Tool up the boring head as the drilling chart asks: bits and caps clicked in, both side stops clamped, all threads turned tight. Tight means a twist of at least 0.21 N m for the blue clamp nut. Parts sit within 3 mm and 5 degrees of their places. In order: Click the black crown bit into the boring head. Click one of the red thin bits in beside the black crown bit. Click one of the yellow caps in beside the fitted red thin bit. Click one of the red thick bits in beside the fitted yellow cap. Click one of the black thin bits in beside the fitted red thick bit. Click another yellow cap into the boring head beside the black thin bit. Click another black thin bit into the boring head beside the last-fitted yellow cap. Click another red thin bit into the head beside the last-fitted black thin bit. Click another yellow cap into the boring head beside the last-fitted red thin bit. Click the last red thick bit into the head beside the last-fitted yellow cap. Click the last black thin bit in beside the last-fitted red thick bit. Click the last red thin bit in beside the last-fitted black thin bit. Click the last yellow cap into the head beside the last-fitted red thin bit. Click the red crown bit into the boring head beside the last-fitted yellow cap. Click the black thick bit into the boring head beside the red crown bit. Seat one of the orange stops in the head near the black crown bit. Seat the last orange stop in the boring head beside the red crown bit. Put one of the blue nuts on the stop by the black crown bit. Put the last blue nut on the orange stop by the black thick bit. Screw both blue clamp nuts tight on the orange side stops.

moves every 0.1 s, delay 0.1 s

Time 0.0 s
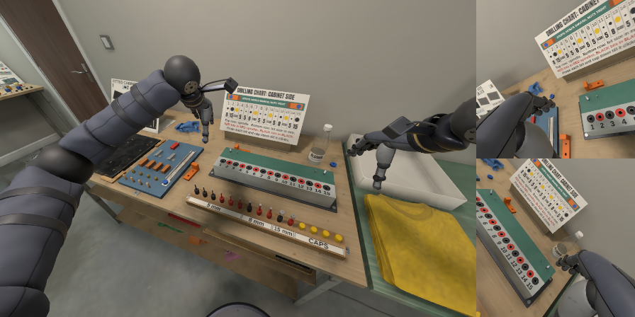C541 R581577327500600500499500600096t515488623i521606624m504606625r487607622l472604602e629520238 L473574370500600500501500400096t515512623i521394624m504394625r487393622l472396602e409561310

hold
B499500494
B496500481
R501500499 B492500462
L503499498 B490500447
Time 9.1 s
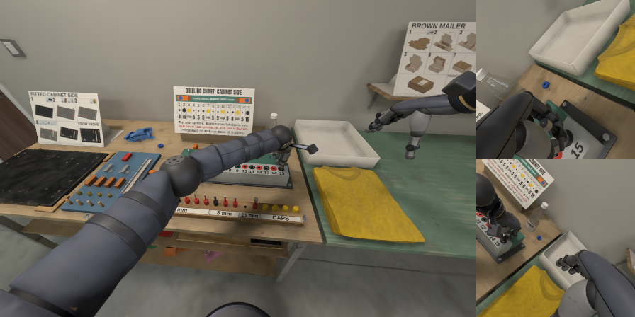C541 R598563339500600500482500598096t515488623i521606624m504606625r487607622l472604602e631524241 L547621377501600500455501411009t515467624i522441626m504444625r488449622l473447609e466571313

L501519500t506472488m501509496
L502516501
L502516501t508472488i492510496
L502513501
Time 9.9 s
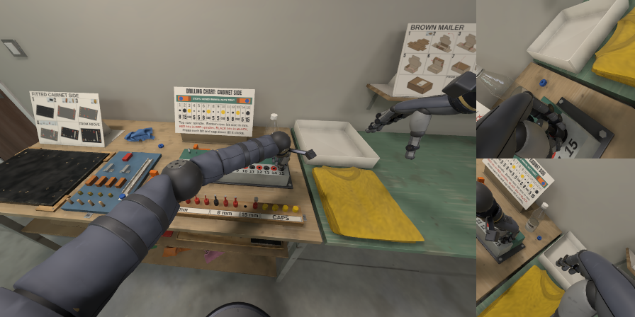C541 R598563339500600500482500598096t515488623i521606624m504606625r487607622l472604602e631525242 L547625377501600501455501411006t508464623i524445625m504441626r488449622l473447609e467573313

L500498502
hold
hold
hold
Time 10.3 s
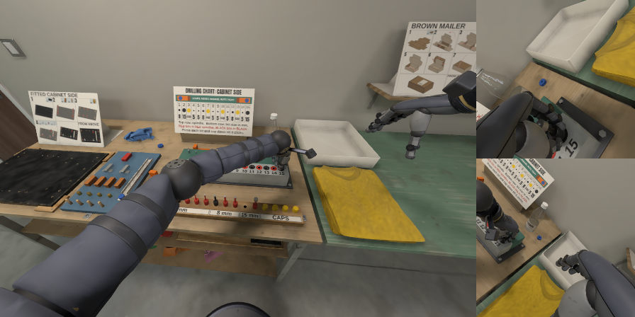C541 R598563339500600500482500598096t515488623i521606624m504606625r487607622l472604602e631524241 L547625376501600500455500411006t508464623i525445625m504441626r488449622l473447609e466573313

Lt505485495i497508497m500506497
L501498503t500501500i500501500m500501500
Lt500502500i500498500m500499500r500498500l500498500
Lt501502500i501497500m501497500r500497500l500497500
Lt501501500i500496500m500496500r500495500l500495500
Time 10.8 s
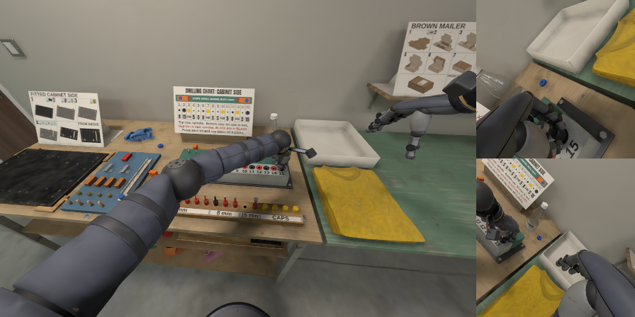C541 R598563339500600500482500598096t515488623i521606624m504606625r487607622l472604602e631524241 L547625377501600500455500411011t507468623i525444625m503440626r488448622l473446609e466573313

Lt503505500i500491500m500492500r500489500l499489500
Lt505508500i499490500m500493499r500485500l500490500
Lt507507501i498492500l500492500
Lt504502501i497496500r500494500l501493500
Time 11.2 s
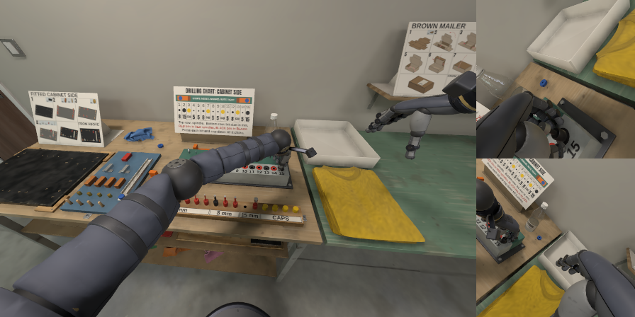C541 R598563339500600500482500598096t515488623i521606624m504606625r487607622l472604602e631524241 L547624377501600500455500411026t511475623i525434625m503432625r488434622l472435609e466573313

Li497499500l500495500
Lt501498500
hold
L499492499
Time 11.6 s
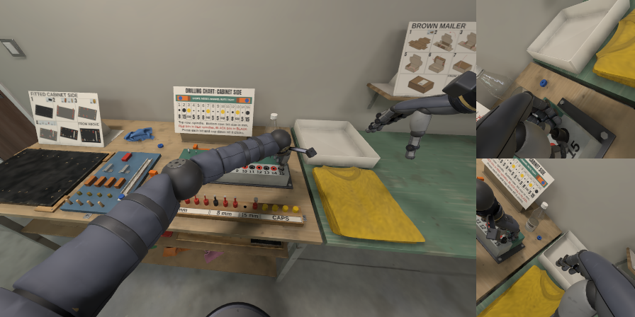C541 R598563339500600500482500598096t515488623i521606624m504606625r487607622l472604602e631524241 L547624377501600500455500411028t515475624i521432625m504431625r488431622l472429609e466573313

L499479500
L499464500e496479504
L498454499e496465506
L487458494e480468508
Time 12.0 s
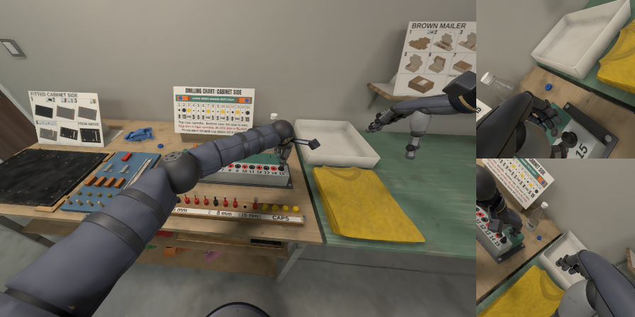C541 R598563339500600500482500598096t515488623i521606624m504606625r487607622l472604602e631524241 L547614377501600500455501411028t515475624i521432625m504431625r488431622l472429609e465568313

L470473486
L456491481
L451501479
L450507478
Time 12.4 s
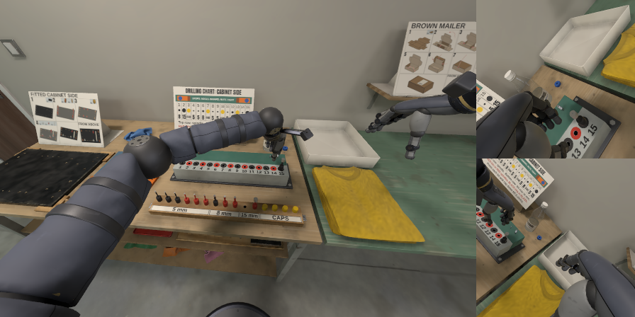C541 R598564339500600500482500598096t515488623i521606624m504606625r487607622l472604602e631524241 L533604371501600501455501411028t515475624i521432625m504431625r488431622l472429609e450560317

L451508477
L451509477499500501500
L450509477
L450509478
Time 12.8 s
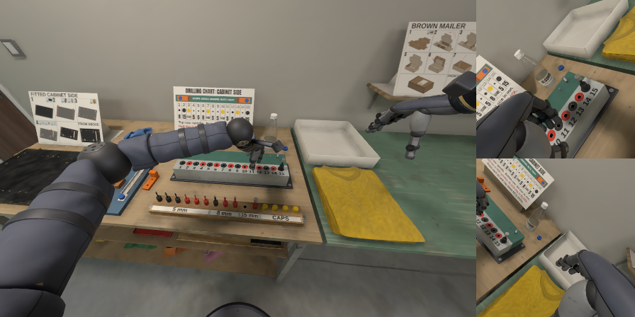C541 R598564339500600500482500598096t515488623i521606624m504606625r487607622l472604602e631524241 L513607361501600501455501411028t515475624i521432625m504431625r488431622l472429609e426563316

L450509477
L450508477
L451508477
L451509478e454500471
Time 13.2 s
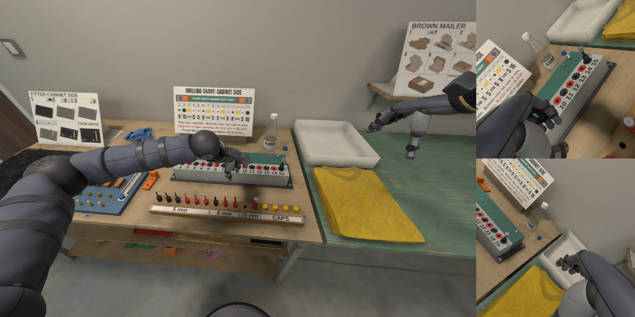C541 R598563339500600500482500598096t515488623i521606624m504606625r487607622l472604602e631524241 L492610352501600501455501411028t515475624i521432625m504431625r488431622l472429609e405566308

L450509478
L455515480
L464527483
L477538489
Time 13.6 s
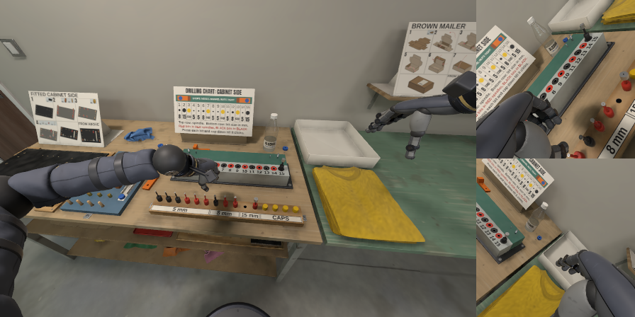C541 R598563339500600500482500598096t515488623i521606624m504606625r487607622l472604602e631524241 L470618342501600500455501411028t515475624i521432625m504431625r488431622l472429609e383569291

L490543495
L498540499
L501531500
L500519500
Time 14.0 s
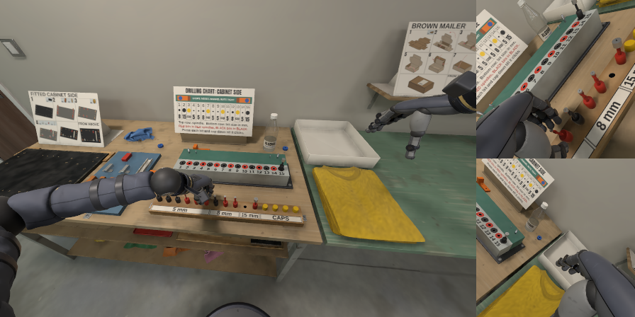C541 R598563339500600500482500598096t515488623i521606624m504606625r487607622l472604602e631524241 L468633340500600500455500411028t515475624i521432625m504431625r488431622l472429609e382575287

L500508500
hold
L500500500
Le500496501
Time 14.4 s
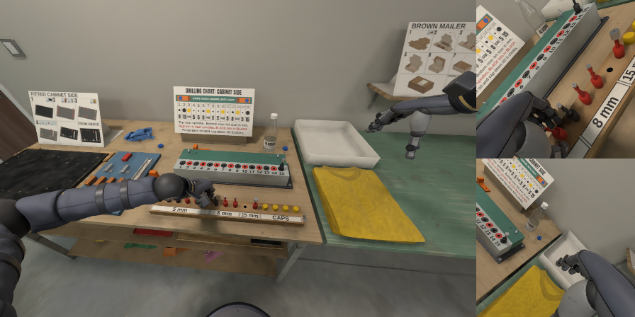C541 R598563339500600500482500598096t515488623i521606624m504606625r487607622l472604602e631524241 L468636341500600500455500411028t515475624i521432625m504431625r488431622l472429609e382577287

hold
hold
hold
Lt500496500i500504500m500505500r500505500l500505500
hold
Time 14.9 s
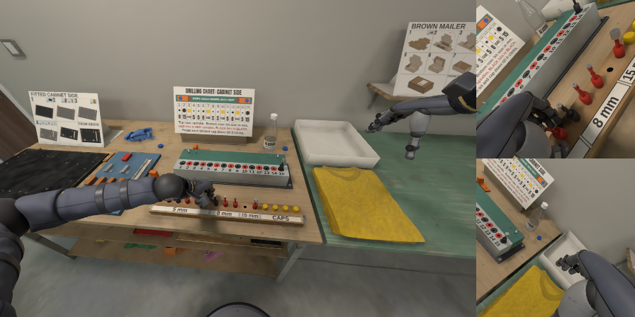C541 R598564339500600500482500598096t515488623i521606624m504606625r487607622l472604602e631524241 L468636341500600500455500411026t515474624i521433625m504432625r488432622l472430609e382577288

Lt500496500i500504500m500505500r500505500l500505500
Lt500496500i500504500m500505500r500506500l500506500
Li500504500m500505500r500505500l500506500
Lt500496500i500504500m500505500r500506500l500506500
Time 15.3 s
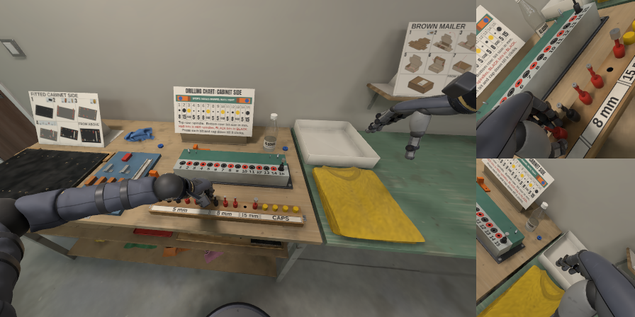C541 R598564339500600500482500598096t515488623i521606624m504606625r487607622l472604602e631524241 L468636341500600500455500411017t515470624i521438625m504438625r488439622l472437609e382577288

Lt500501500i500505500m500505500r500506500l500506500
Li500499500m500505500r500506500l500506500
Li500499500m500505500r500506500l501506500
Lm500505500
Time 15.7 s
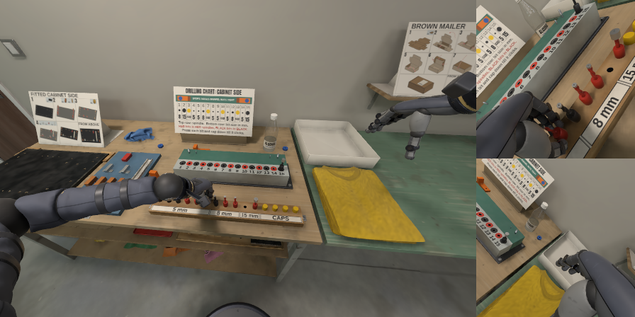C541 R598564339500600500482500598096t515488623i521606624m504606625r487607622l472604602e631524241 L468636341500600500455500411014t515471624i521439626m504444625r487446622l472444610e382577288

Lt500495499i500503499m501501499r500501500l500501500
Lt501489497i499507498m501501498
Lt501488497
Lt501487497i499507498m500503499
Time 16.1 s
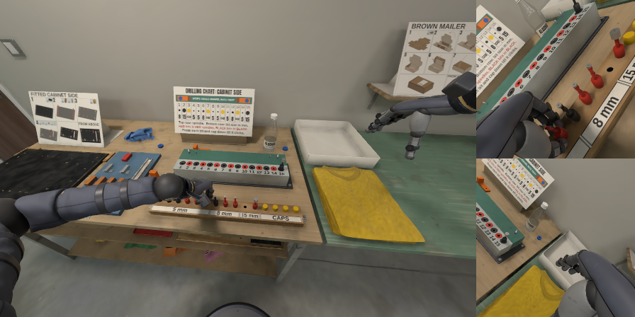C541 R598564339500600500482500598096t515488623i521606624m504606625r487607622l472604602e631524241 L468637341500600500455500411011t515469624i521440625m504445625r487448622l472447610e382577288

L500492500t501486496i500509497m500504498
L500479500t501486496
L502465501t501485496i500511497m500505498r500501500
L504455502
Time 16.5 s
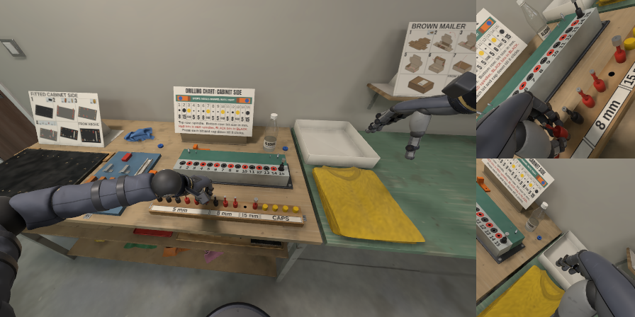C541 R598564339500600500482500598096t515488623i521606624m504606625r487607622l472604602e631524241 L468631340500600500455500411009t515467624i522439625m504446624r487448622l472446610e382575288

L514459507t502484495i499513496
L529472515t502482494i498514495m501505498e526487528
L542486522t503480492i498516494
L547494525
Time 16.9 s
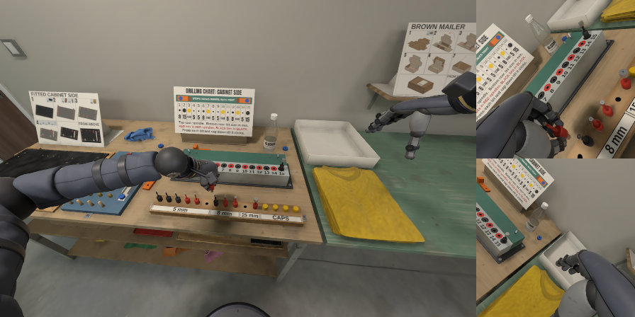C541 R598563339500600500482500598096t515488623i521606624m504606625r487607622l472604602e631524241 L476616345500600500455500411008t515467624i521439626m504447625r487449622l472446610e387568294

L548497525t502479492i499517494m500506498r500501500l500502500
L547497524
L547498524e548498524
L547498524
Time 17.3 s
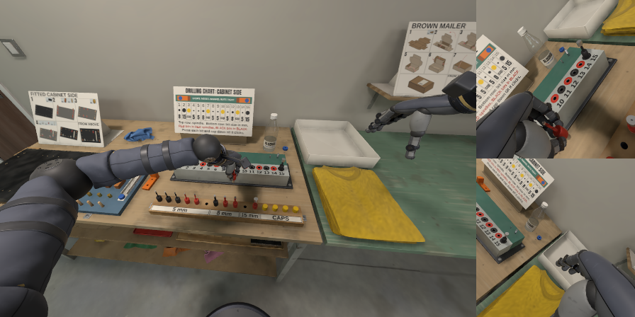C541 R598563339500600500482500598096t515488623i521606624m504606625r487607622l472604602e631524241 L497615356500600499455499411008t515466624i521439626m504448625r487450622l472448610e405569308

L548498525
L548498525
L547498525501500500500
L547498525
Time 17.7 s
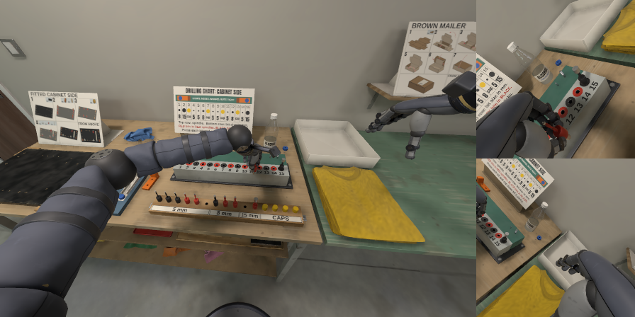C541 R598563339500600500482500598096t515488623i521606624m504606625r487607622l472604602e631524241 L517614366500600499455499411008t515466624i521439626m504448625r487450622l472448610e427568315

L546498524e556494503
L544499523
L533504518
L516513509
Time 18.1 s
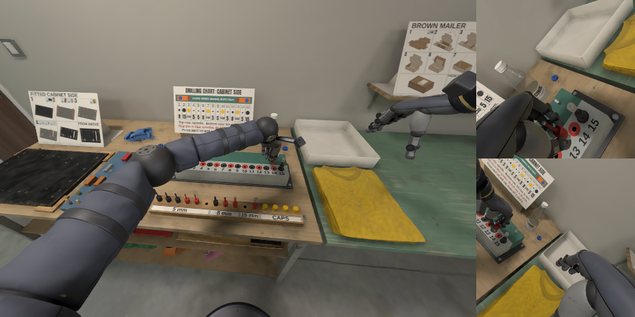C541 R598563339500600500482500598096t515488623i521606624m504606625r487607622l472604602e631524241 L536614376500600499455499411008t515466624i521439626m504448625r487450622l472448610e451566317

L503515504
Lt502482494i499516494m501504498
Lt502484495i499515495m501503499
Lt502482494i499516494m501504498
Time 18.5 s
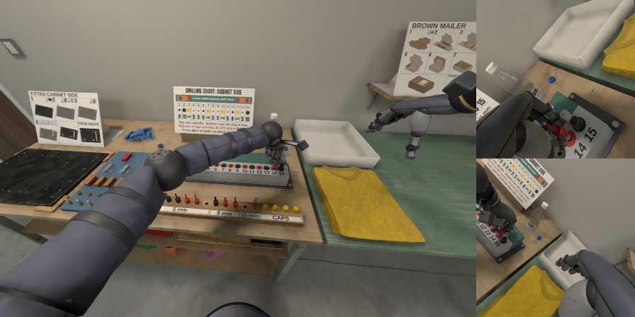C541 R598563339500600500482500598096t515488623i521606624m504606625r487607622l472604602e631524241 L539618378500600500455500411008t515467624i521439626m504448625r487450622l472448610e458568315

Lt502479493i499517494
L499501500t502478492
L498502501501500500500
L498503501
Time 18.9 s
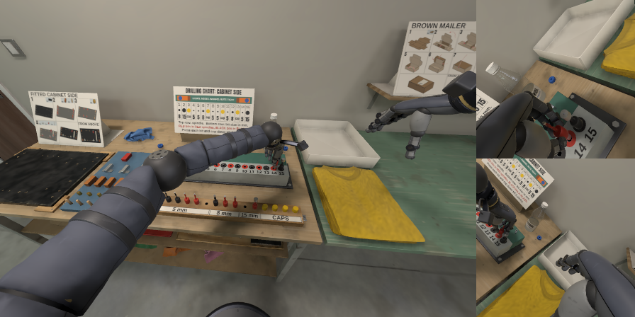C541 R598563339500600500482500598096t515488623i521606624m504606625r487607622l472604602e631524241 L538618378500600500455500411008t515466624i522439626m504447625r487450622l472448610e457569315

L499504500
L500505499
L500505500
L500504500
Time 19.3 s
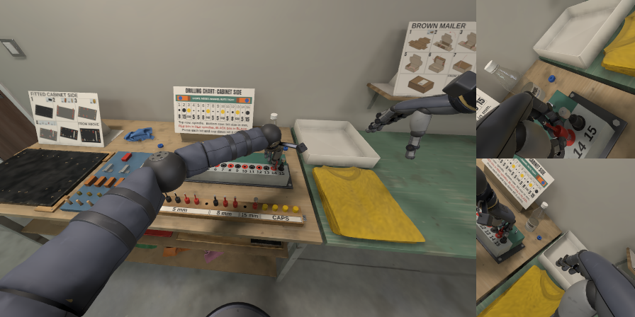C541 R598563339500600500482500598096t515488623i521606624m504606625r487607622l472604602e631524241 L538620378500600501455501411008t515466624i522439626m504447625r487450622l472448610e457570315

hold
hold
hold
L500507500t504472489i498522491m500507497
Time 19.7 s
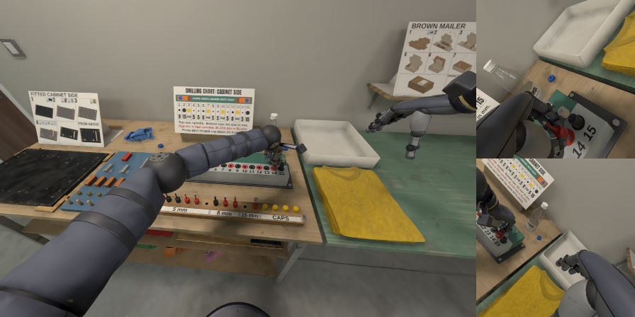C541 R598563339500600500482500598096t515488623i521606624m504606625r487607622l472604602e631524241 L538621378500600501455501411008t515466624i522439626m504447625r487450622l472448610e457570315

L500512500t504471487i498522490m500507496
L500516500t505471487i496522490
L501520500i493522490m501505498
L500521501t506472487i495520492m501505497
